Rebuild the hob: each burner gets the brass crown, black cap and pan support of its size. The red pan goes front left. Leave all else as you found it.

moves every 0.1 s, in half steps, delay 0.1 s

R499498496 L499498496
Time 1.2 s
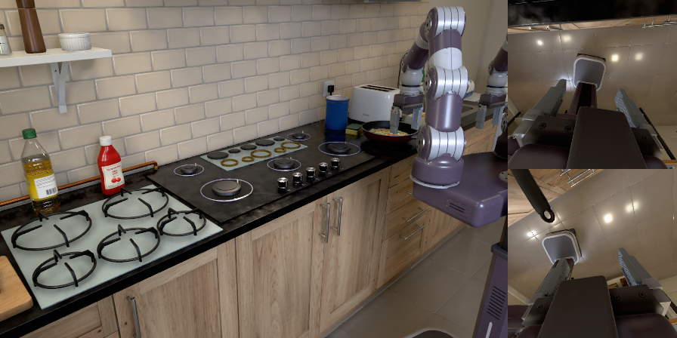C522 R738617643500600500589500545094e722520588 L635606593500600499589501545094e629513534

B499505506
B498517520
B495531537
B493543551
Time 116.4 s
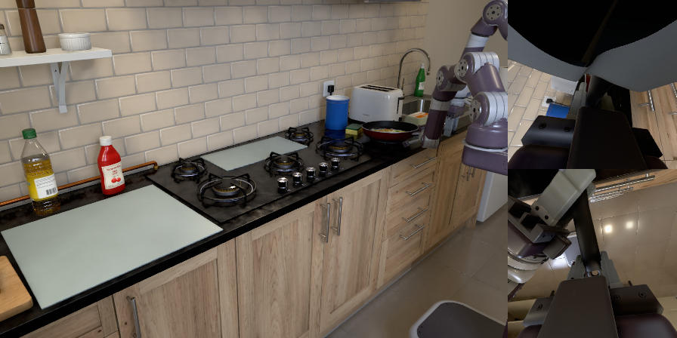C522 R707629657497600503575500566032e723507635 L691634683526516595518596479023e676561605

R499466498 L500448500
R499482498 L500466500
R499492498 L499482498
hold
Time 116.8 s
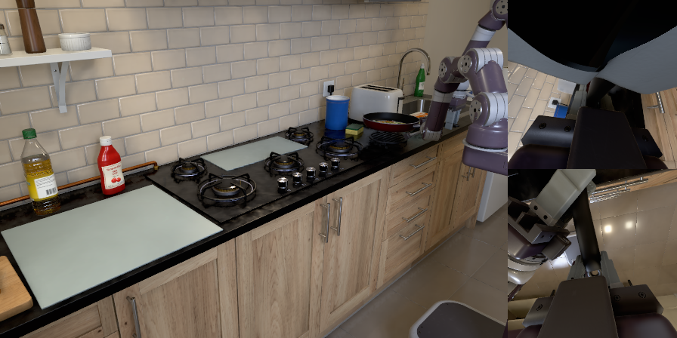C522 R707622657497600503576500565031e727503629 L691626683526515595517596480022e676553603

hold
hold
B500501500
B500504500
B501509500
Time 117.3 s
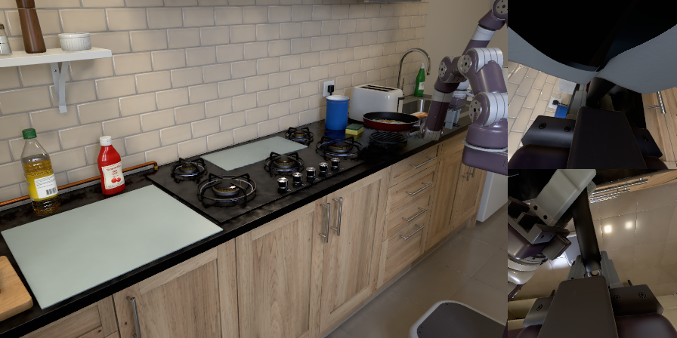C522 R707622657497600503576500566031e727503628 L691626683526515595517597480022e676553603

B502515500
B502520500
B502524500
B502529500
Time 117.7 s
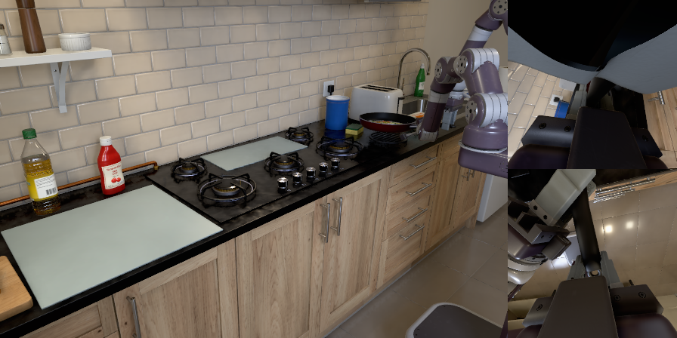C522 R701622653498600503576500566031e722503625 L684626679526515595517597480022e670553599

B503533500
B503538500
R499502496 B504542500
B504545500
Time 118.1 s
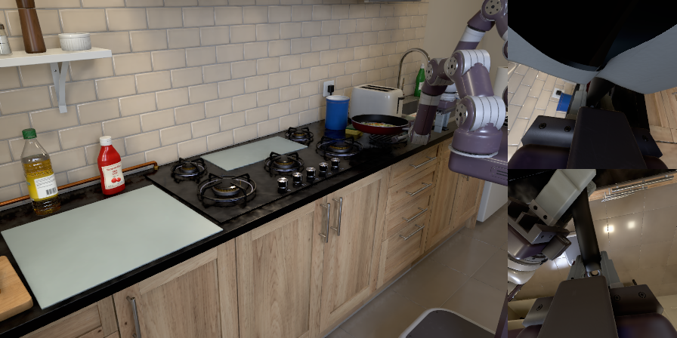C522 R689622644497600503576500565031e710503616 L672626670526515595517597480022e659553591

B504550500
B505552500
B505556500
L501492496 B505560500
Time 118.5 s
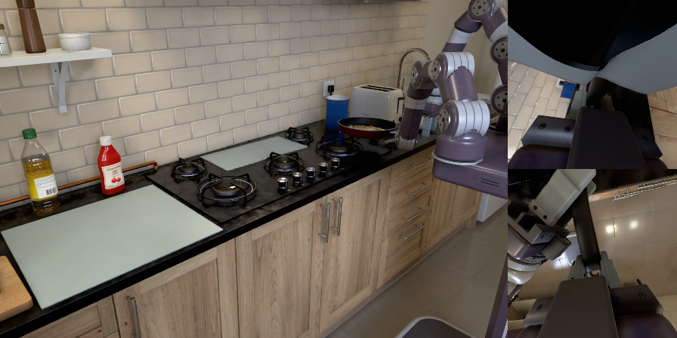C522 R671622630497600503575500566031e693503603 L654626656526515595517597481022e641553578

B505562500
B506565500
B506565500
B506567500
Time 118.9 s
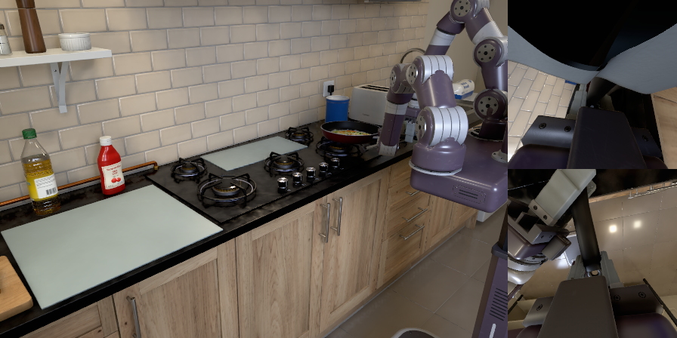C522 R648622613498600503575500566031e671503586 L631626639526515595517597481022e619553561

B506569500
B506572500
B507573500
B507573500
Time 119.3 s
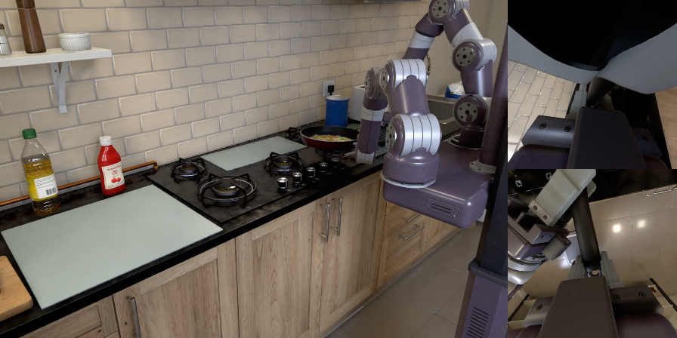C522 R623622595498600503576500566031e646503568 L606626621526515595517597480022e594553543

B506574500
B506572500
B507572499
B507572499
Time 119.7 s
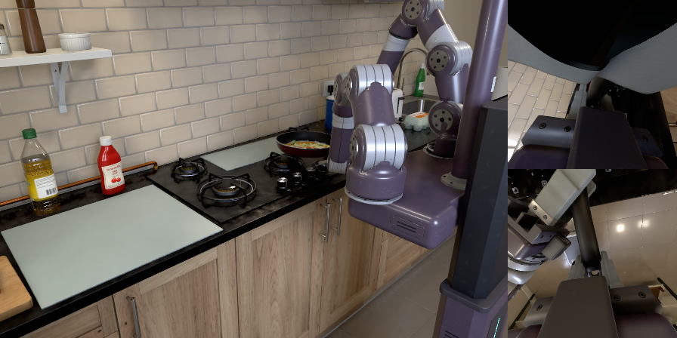C522 R596622575498600503575500566031e619503549 L579626601526515595517597481022e568553523

B506569500
B506568500
B506568500
B505565500
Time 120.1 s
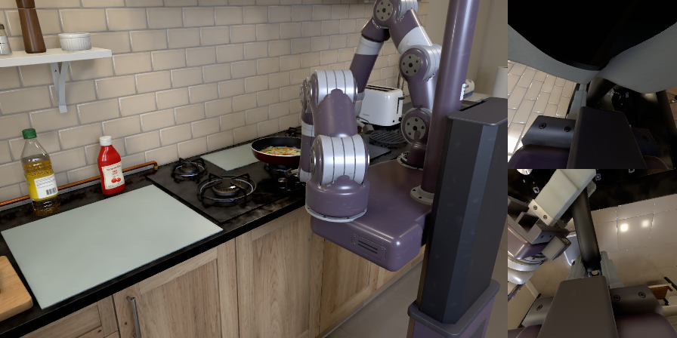C522 R571622557498600503576500566031e594503530 L554626583526515595517597480022e542553505

B505561500
B505560500
B505557500
B505553500
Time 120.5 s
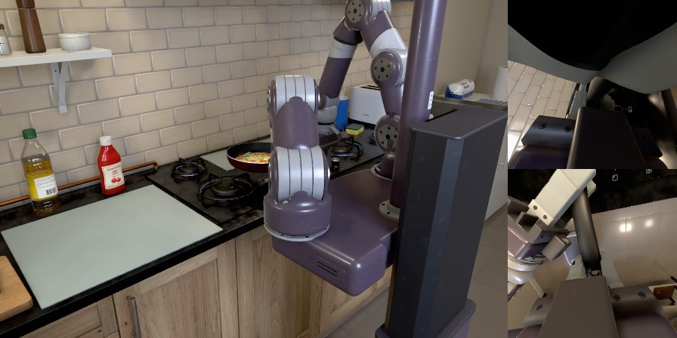C522 R549622540498600503576500566031e571503513 L532626566526515595517597480022e520553488

B505549500
B504547500
B503542500
B503538500
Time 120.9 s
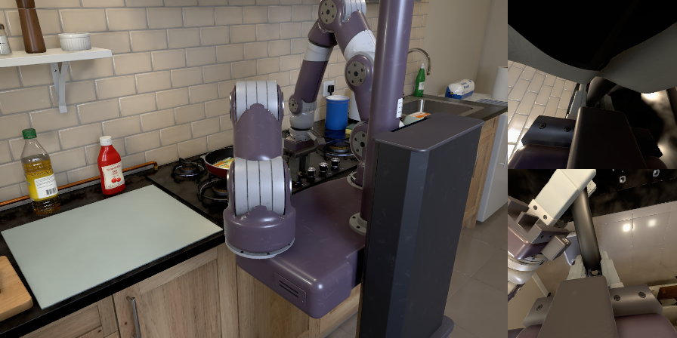C522 R531622527498600503576500566031e553503500 L514626553526515595517597480022e501553474

B503534500
B503529500
B502525500
B502520500
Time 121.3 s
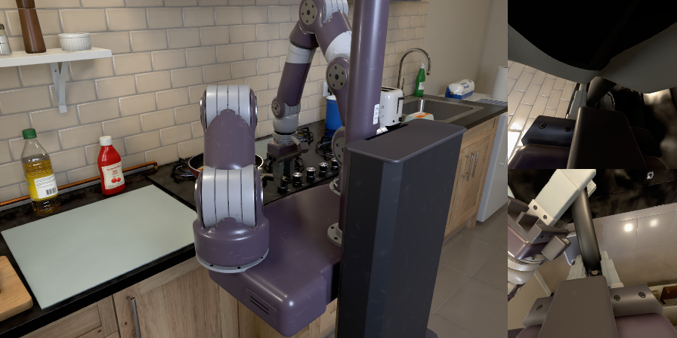C522 R519622518498600503576500566031e541503491 L503626544526515595517597481022e489553465

B502515500
B501510500
B500505500
hold
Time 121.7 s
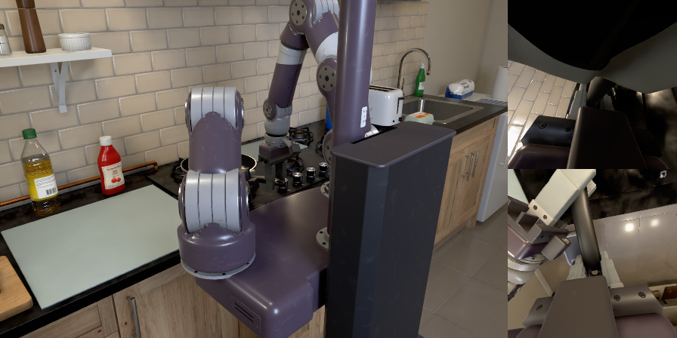C522 R514622515498600503576500566031e535503486 L498626541526515595517597481022e483553461

hold
hold
hold
hold
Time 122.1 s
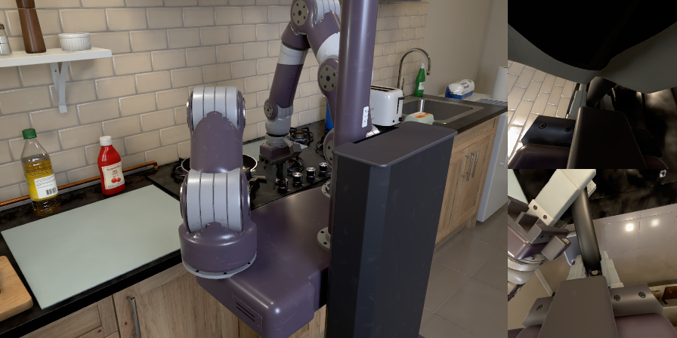C522 R515622515498600503576500565031e535503486 L498626541526515595517597480022e483553461

hold
hold
hold
R504504501 L506496500
R510508506 L509498504
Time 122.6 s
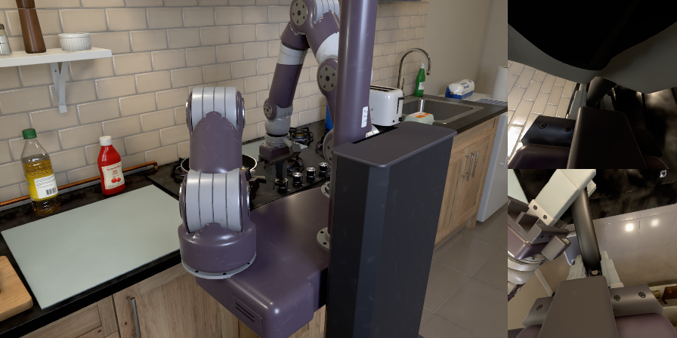C522 R515622515498600503576500566031e535503486 L498626541526515595517597480022e483553461

R515512510 L515502509
R518516514 L520508513
R515520510 L517512508
R509522504 L509512502
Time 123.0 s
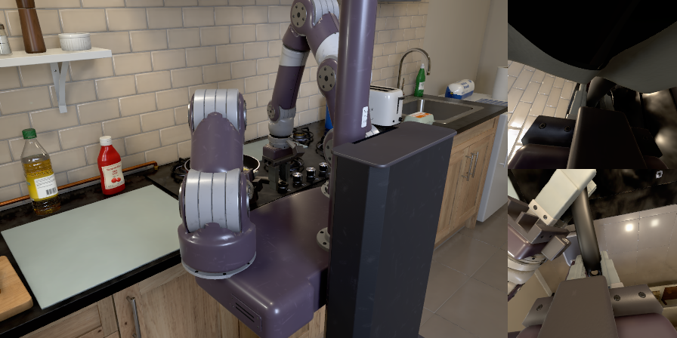C522 R518624518498600503576500565031e535504490 L501628544527515595517597480022e485556462

R504516499500500500500 L503510497
R501510496500500500524 L501510496502502501526
L501508496
hold
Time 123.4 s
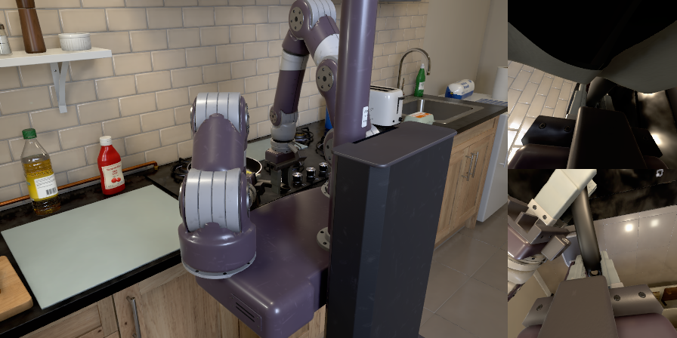C522 R519628519498600503575500566043e534506493 L502631545527513595517597482037e486559463

hold
R499498498 L498500494
R499488498 L494498479
R499474496 L490494461
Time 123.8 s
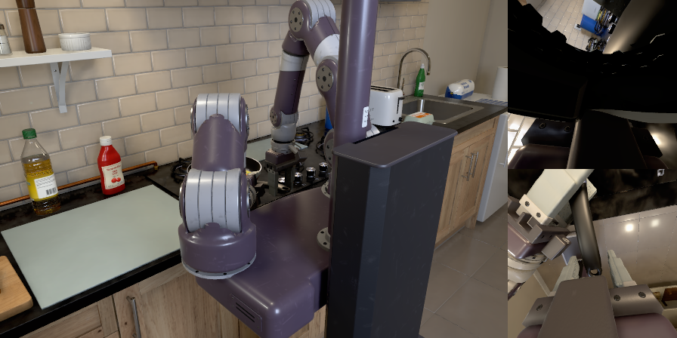C522 R519628519497600503576500566055e534506493 L503632545527514595516597481048e486560463

R499454496 L483486434
R501436496 L475476414
R499426496 L474462410
R499432496 L478454417
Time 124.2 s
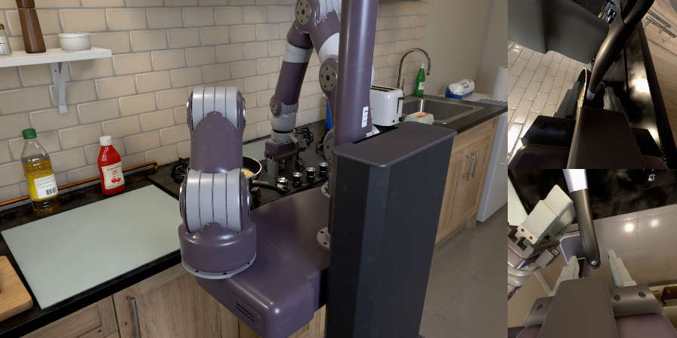C522 R519618519497600503576500566055e539501486 L499629531527514595516597481048e483554459

R499448498 L484460438
R500468500 L488474462502500499500
R500486500 L493486481
hold
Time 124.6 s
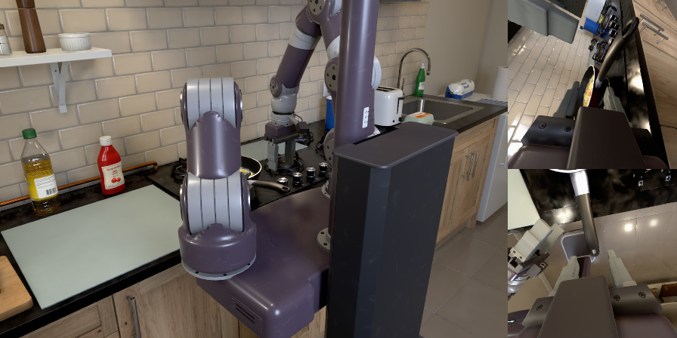C522 R519607519497600503576500566055e543497478 L495621518527514595516597481048e479545453

hold
hold
hold
hold
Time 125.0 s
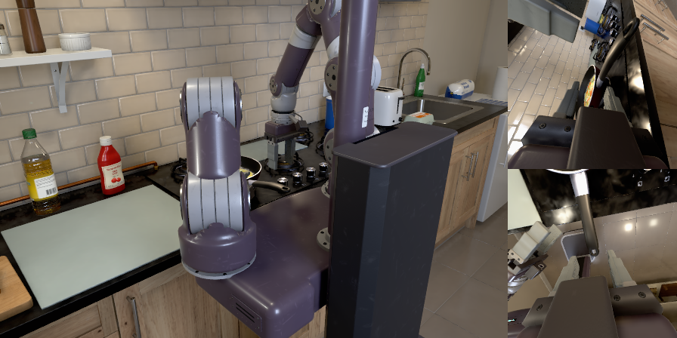C522 R519607519497600503576500566055e543497477 L495621517527514595516597482048e479545453

hold
hold
hold
hold
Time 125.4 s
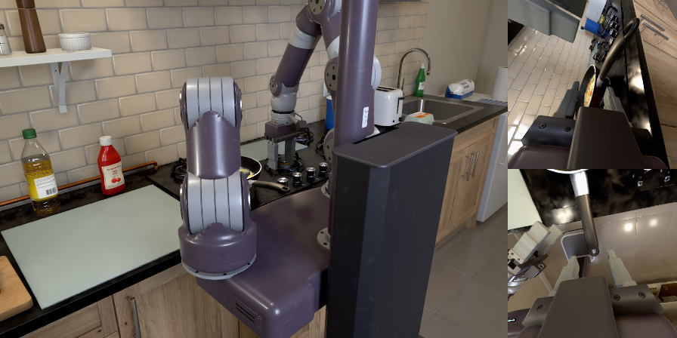C522 R519607519497600503576500566055e543497477 L495621517527513595516597482048e479545453

hold
hold
hold
hold
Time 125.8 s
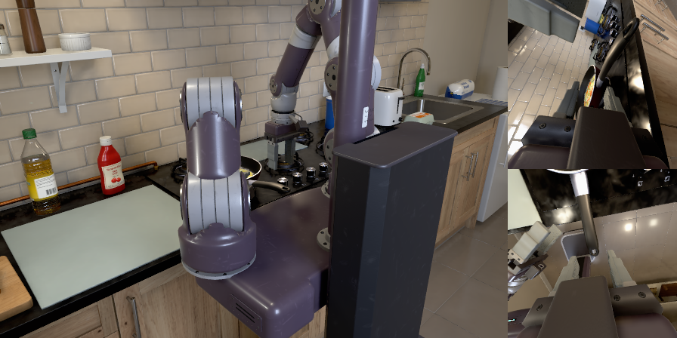C522 R519607519497600503576500566055e543497477 L495621517527513595516597482048e479545453

done
